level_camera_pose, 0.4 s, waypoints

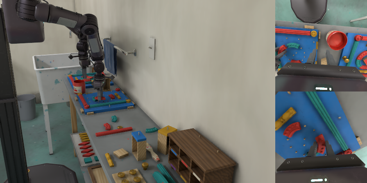R -241 666 1710, 0 100 0, -16 0 -99, 28. L -372 573 1893, 0 100 -1, -35 1 93, 33. Base. Camera 719, 0 34 94, 100 0 0
R440666677500600500484500401028 L407643723500600499465501593033 B500500500

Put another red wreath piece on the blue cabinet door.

R440669677500600500485500401000
